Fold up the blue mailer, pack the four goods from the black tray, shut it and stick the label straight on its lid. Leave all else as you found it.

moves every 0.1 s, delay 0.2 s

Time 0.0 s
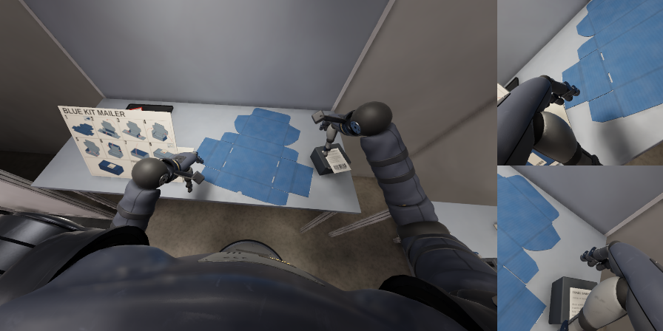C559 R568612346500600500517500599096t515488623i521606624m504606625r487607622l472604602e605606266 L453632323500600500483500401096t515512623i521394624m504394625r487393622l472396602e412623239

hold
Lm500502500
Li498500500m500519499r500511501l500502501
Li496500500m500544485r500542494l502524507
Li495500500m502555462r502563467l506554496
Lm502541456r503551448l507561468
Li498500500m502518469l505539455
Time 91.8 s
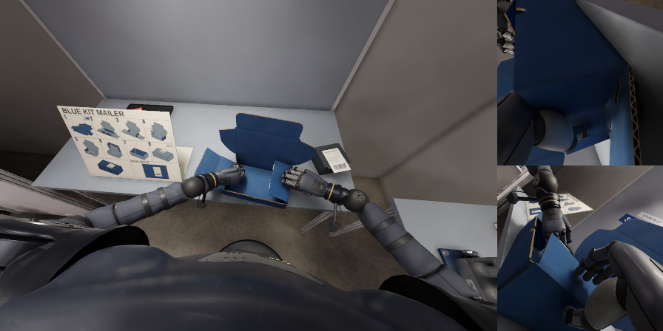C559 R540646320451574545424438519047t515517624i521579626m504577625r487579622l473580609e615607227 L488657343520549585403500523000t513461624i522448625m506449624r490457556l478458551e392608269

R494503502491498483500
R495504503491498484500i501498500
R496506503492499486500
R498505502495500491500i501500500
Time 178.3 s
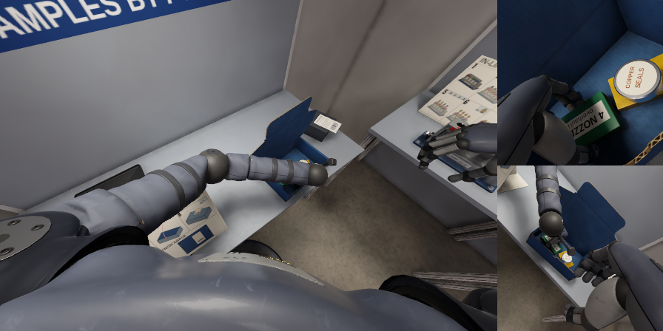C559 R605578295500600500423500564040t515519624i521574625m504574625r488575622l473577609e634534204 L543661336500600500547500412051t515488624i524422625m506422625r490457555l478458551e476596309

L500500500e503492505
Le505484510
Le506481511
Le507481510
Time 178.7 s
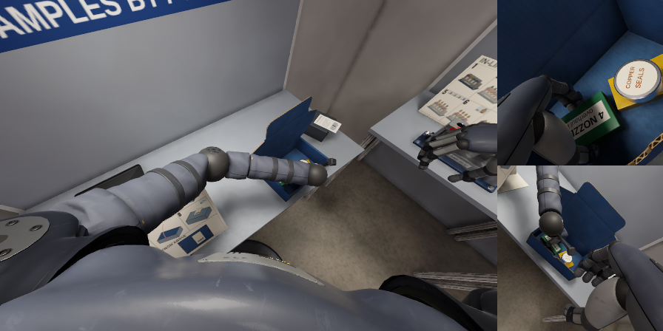C559 R605578295500600500423500564040t515519624i521574625m504574625r488575622l473577609e634534204 L544662336500600500547500412051t515488624i524422625m506422625r490457555l478458551e477593311

hold
hold
L499499499
hold
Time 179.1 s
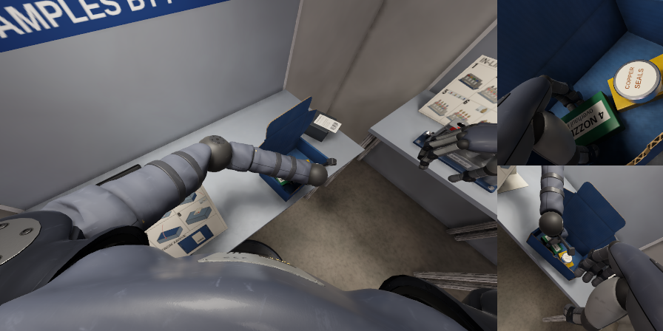C559 R605578295500600500423500564040t515519624i521574625m504574625r488575622l473577609e634534204 L544661336500600500547500412051t515488624i524422625m506422625r490457555l478458551e479588314

hold
Lt500490500i500505500m500505499
Lt500496500i500502500m500502500
Lt500501500i500499500m500499500
Lt500502500i500498500m500498500
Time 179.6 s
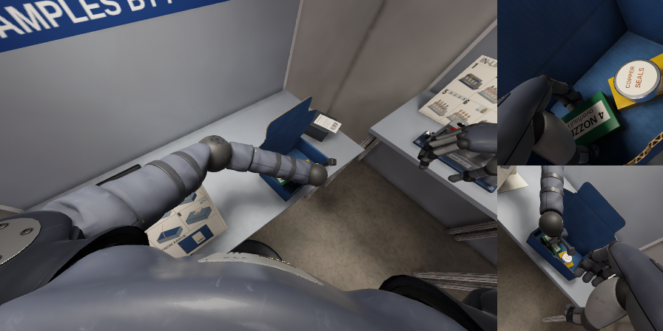C559 R605578295500600500423500564040t515519624i521574625m504574625r488575622l473577609e634534204 L543661336500600500547500412051t515488624i524422626m506422625r490457555l478458551e479588314

Lt500503500i500497500m500497500
Lt500503500i500496500m500496500
Lt500505500i500492500m500492500r500502504l501502502
Lt500503500i500494500r500501503l500501503
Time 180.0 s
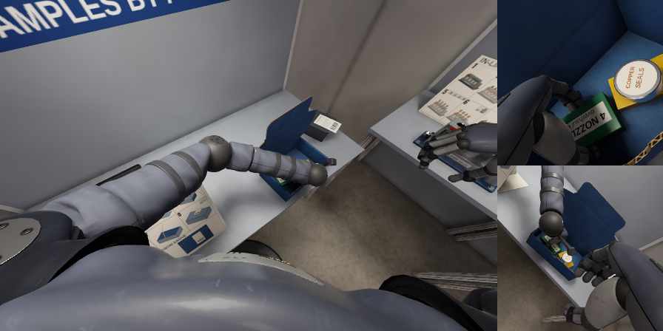C559 R605578295500600500423500564040t515519624i521574625m504574625r488575622l473577609e634534204 L544661336500600500547500412056t515491624i524420626m506420626r490457555l478458551e479588314

Lr500502507l501502506
Lr500501504l500501504
hold
Lr500500502l500500502e500504498
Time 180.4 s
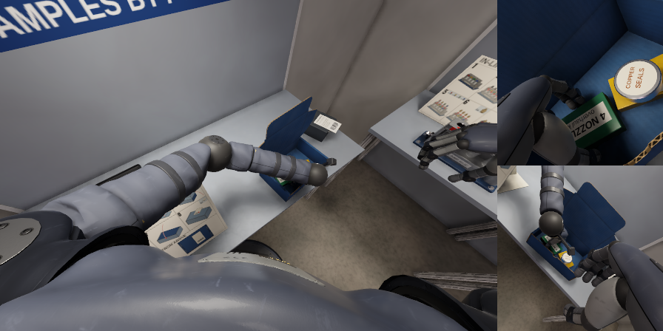C559 R605578295500600500423500564040t515519624i521574625m504574625r488575622l473577609e634534204 L543661336500600500547500412067t515495624i524413626m507412626r490459561l479460555e479588314

L500499500
L500496500r500500502e498505498
L500492500r500500502l500500501e497505499
L499480500
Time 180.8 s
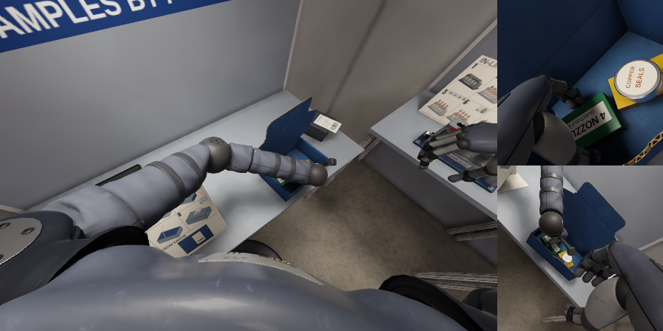C559 R605578295500600500423500564040t515519624i521574625m504574625r488575622l473577609e634534204 L543661336500600500547500412067t515495624i524413626m507412626r490459563l478460558e478589314

L499466500r500500502
L500457498500502499500l501501501
L499454494499504497500
L497455486497508493500e479483516
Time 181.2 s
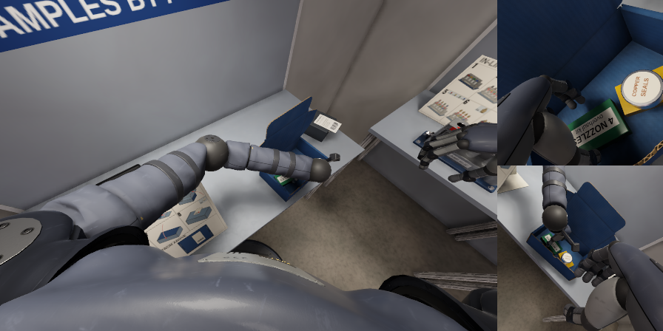C559 R605578295500600500423500564040t515519624i521574625m504574625r488575622l473577609e634534204 L543652336500600500547500412067t515495624i524413626m507412626r490460565l478460559e476588315

L495458477496512490500e472486516
L490459472496514489500e469488514
L486459470495513489500e468481515
L480459472495512490500e467473515
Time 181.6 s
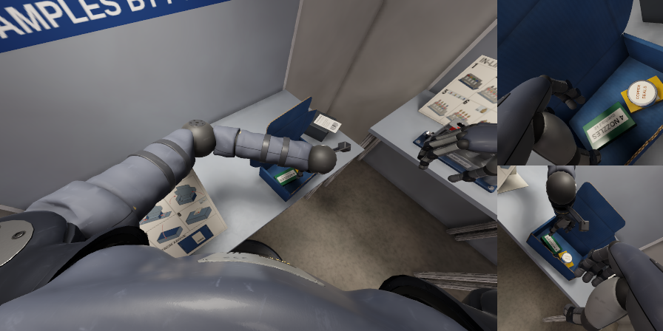C559 R605578295500600500423500564040t515519624i521574625m504574625r488575622l473577609e634534204 L543633330510599496536493407067t515495624i524413626m507412626r490460566l479461560e467581322

L474461476495511491500e463469514
L466466484494508493500e456468511
L458471492492505496500e451475505
L452478502492502500500e447485499
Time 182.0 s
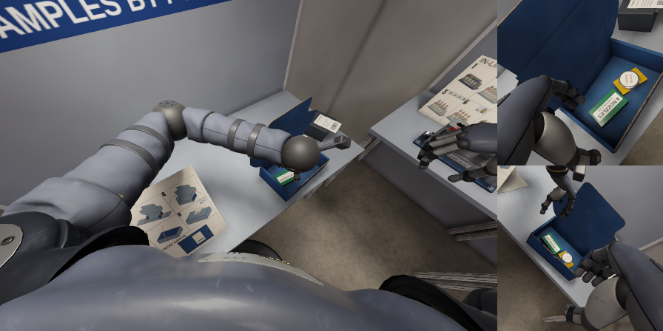C559 R605578295500600500423500564040t515519624i521574625m504574625r488575622l473577609e634534204 L533613317525596486514482403067t515495624i524413626m507412626r490460566l479461560e447567330

L449485509493499503500e444490495
L449491514493498504500e445489490
L449495517493497505500
L449499518494496506500
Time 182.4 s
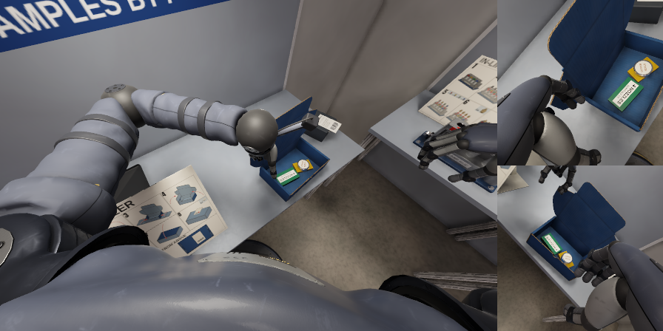C559 R605578295500600500423500564040t515519624i521574625m504574625r488575622l473577609e634534204 L515605317525594477512473405067t515495624i524413626m507412626r490460566l479461560e430562329

L449501518495495507500
L450504518496494508500
L450505518497494508500
L450507516497494507500
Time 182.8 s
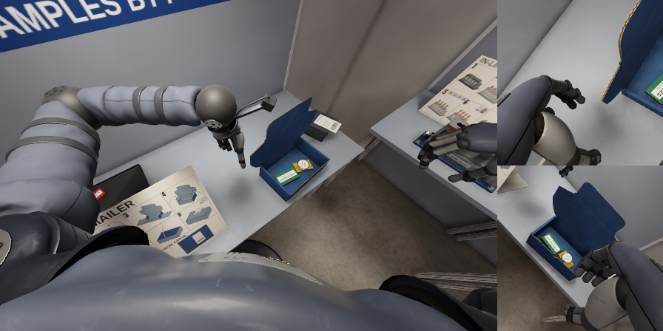C559 R605578295500600500423500564040t515519624i521574625m504574625r488575622l473577609e634534204 L490604326518593469522465409067t515495624i524413626m507412626r490460566l479461560e404559319

L449509515498494507500
L449511512499494507500e469494474
L449512510500493507500
L449514507501493506500
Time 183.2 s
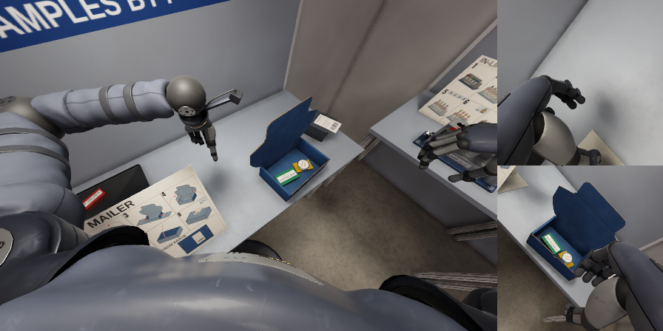C559 R605578295500600500423500564040t515519624i521574625m504574625r488575622l473577609e634534204 L470607332512594467532465412067t515495624i524413626m507412626r490460566l479461560e393558311

L449516503502494505500
L449518498502494504500
L450519495503493504500
L451520493504493503500
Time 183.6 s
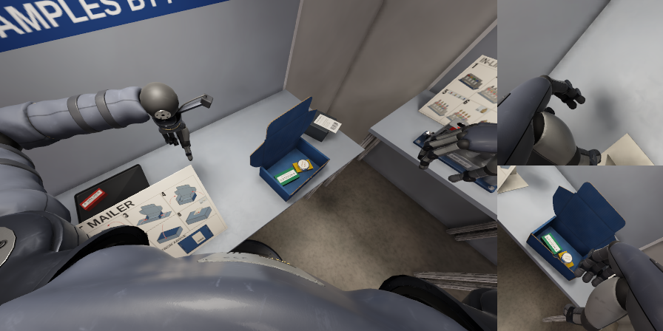C559 R605578295500600500423500564040t515519624i521574625m504574625r488575622l473577609e634534204 L445614335507595469545469416067t515495624i524413626m507412626r490460566l479461560e377556294

L451520490505494503500
L451520487505494502500
L452520486505494501500
L452520485505494501500
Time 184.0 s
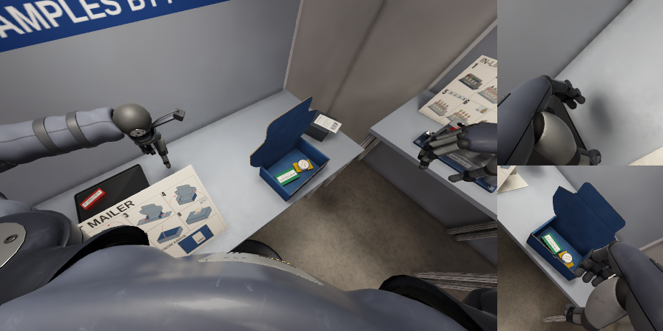C559 R605578295500600500423500564040t515519624i521574625m504574625r488575622l473577609e634534204 L425622332505596474553475419067t515495624i524413626m507412626r490460566l479461560e370554280

L452519484505493501500
L452518484505493501500
L451517484505494501500
L450516484505493502500
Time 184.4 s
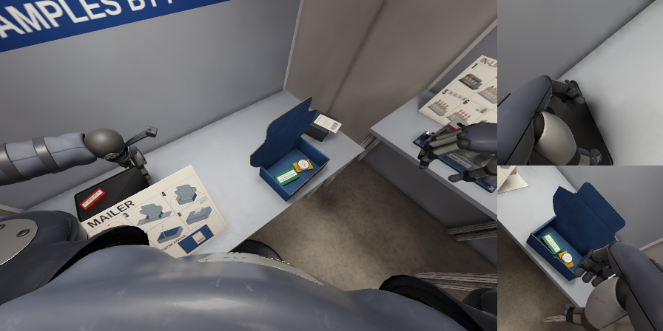C559 R605577295500600500423500564040t515519624i521574625m504574625r488575622l473577609e634534204 L404631326506598482561482423067t515495624i524413626m507412626r490460566l479461560e365548262

L450515485505493502500e500488475
L450513486504493502500e501492479
L449512486504493502500
L449512486503492502500
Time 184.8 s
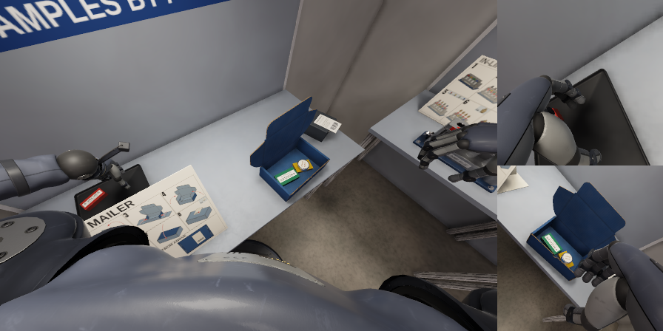C559 R605578295500600500423500564040t515519624i521574625m504574625r488575622l473577609e634534204 L380639319505599491570489429067t515495624i524413626m507412626r490460566l479461560e364540247

L449511487503492502500
L450512488503492503500
L451514489503492503500
L463517492503493502500
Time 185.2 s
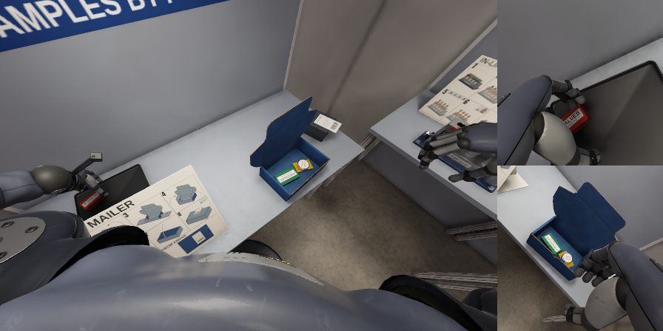C559 R605577295500600500423500564040t515519624i521574625m504574625r488575622l473577609e634534204 L357644314503600496578495437067t515495624i524413626m507412626r490460566l479461560e364538243

L478520496502494502500
L491515499
hold
hold
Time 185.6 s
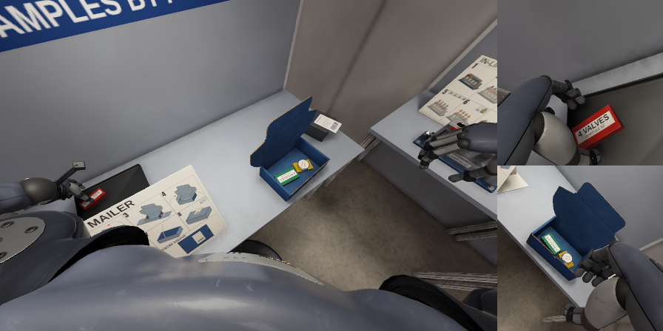C559 R605577295500600500423500564040t515519624i521574625m504574625r488575622l473577609e634534204 L344650311501600500583499445067t515495624i524413626m507412626r490460566l479461560e364540246

hold
L500508501t500497500i500502500m500503500
L500517502t500495500i500504500m500505500
L500520502500501500500t500495500m500505500
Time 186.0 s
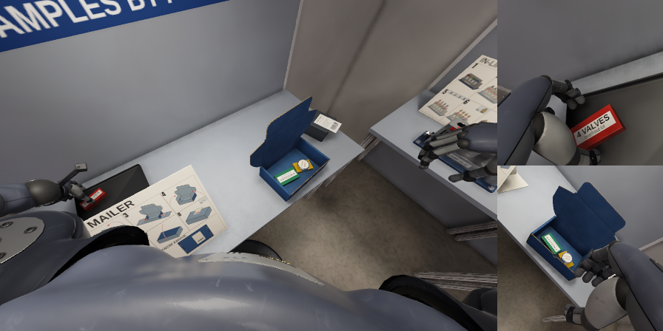C559 R605577295500600500423500564040t515519624i521574625m504574625r488575622l473577609e634534204 L343652311500600500584499445067t515495624i524413626m507412626r490460566l479461560e364541247

L500517501t500495500i500504500m500505500
L500512500t500495500i500504500m500505500
L500508499t500496500i500505500m500506500
Lt500496500i500505500m500506500
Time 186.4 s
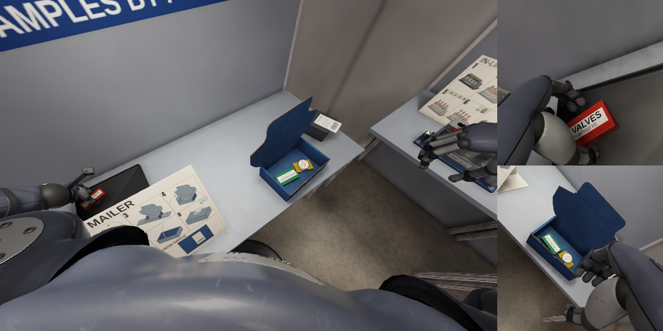C559 R605577295500600500423500564040t515519624i521574625m504574625r488575622l473577609e634534204 L343659311500600500583499445058t515490624i524417626m506417626r490460566l479461560e364545252

Lt500496500i500505500m500506500
Lt500496500i500506500m500506500
Lt500496500i500506500m500506500
Lt500496500i500506500m500506500
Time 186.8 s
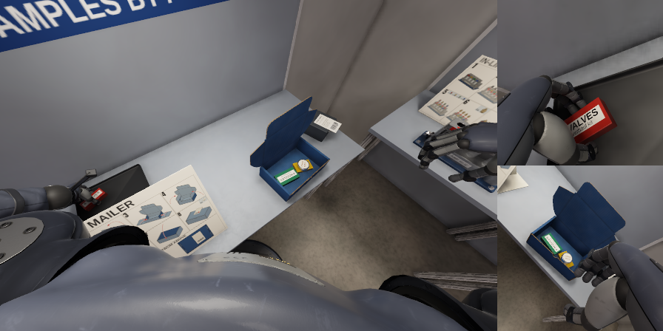C559 R605577295500600500423500564040t515519624i521574625m504574625r488575622l473577609e634534204 L343661312500600500583500445046t515485624i524423626m506425626r490460566l479461560e364546254

Lt500501500i500506500m500501499
Lt500498500i499502500m500502499
Lt501493499i499502499m500504498r500500499l500500499
Lt501487498i499503499m500506499r500500497l500500497
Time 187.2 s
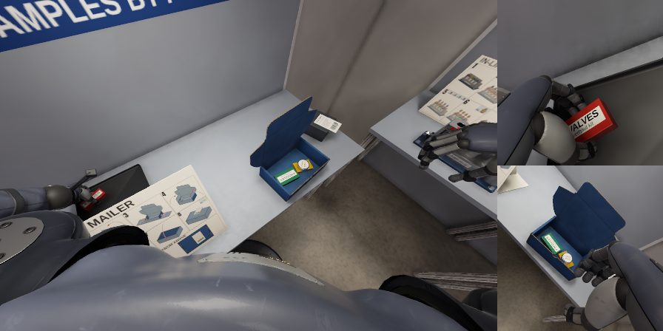C559 R605577295500600500423500564040t515519624i521574625m504574625r488575622l473577609e634534204 L343661312500600500583500445039t515483625i524429626m506429626r490460566l479461560e364546254

Lt501486498i500505499
Li500506499m500507498r500500497l501500497
Lr500500497l501499497
L500497500
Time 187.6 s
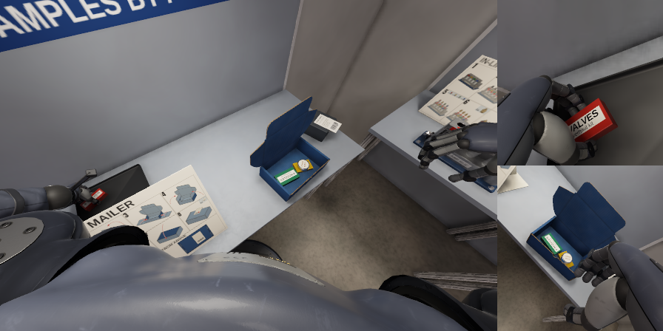C559 R605577295500600500423500564040t515519624i521574625m504574625r488575622l473577609e634534204 L343661311500600500583500445037t515482624i524429626m507430626r491460564l479461557e364546254

L501482501m499507498r499500497l500500498
L505467502501499501500r499500497l500500498
L521467506503498502500e501490479
L539475513505498502500r500499497l500499498e500498488
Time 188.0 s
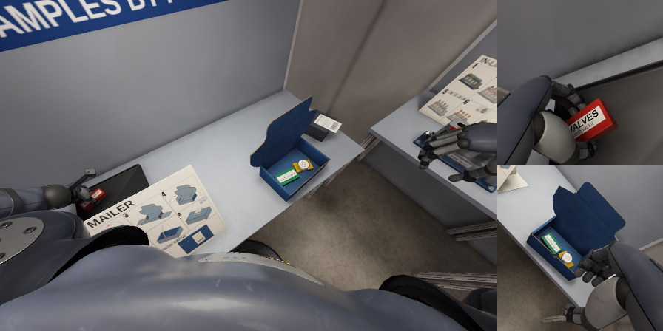C559 R605577295500600500423500564040t515519624i521574625m504574625r488575622l473577609e635534204 L343658312500600500583500445037t515482624i524429626m507430625r490460561l479460554e364544252

L548483518505498502500
L550487519504499501500
L551490519503500501500
L550489518r500499499l500499499
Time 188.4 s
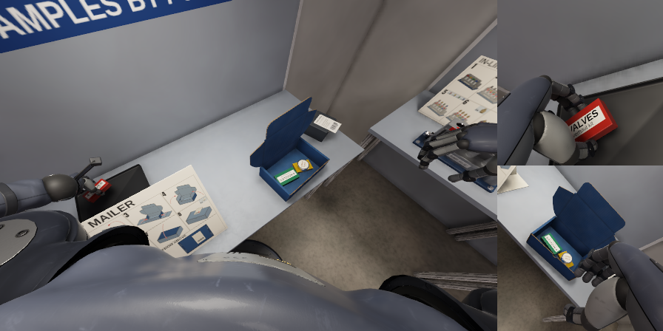C559 R605578295500600500423500564040t515519624i521574625m504574625r488575622l473577609e634534205 L357647317497600506585505448037t515482624i524429626m506430625r490459557l479460552e364543247

L551489517501501500500
L551489516
L551488517500502499500t500487498r500498499
L550487517499504499500
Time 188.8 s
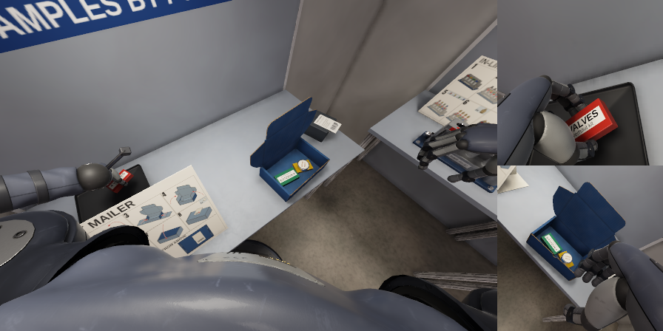C559 R605578295500600500423500564040t515519624i521574625m504574625r488575622l473577609e634534204 L382642325496600509585508447037t515482624i524429626m506430625r490458556l478459551e364549260

L550486516497506498500
L550484515495507497500
L549483514494508497500
L549482512494509496500
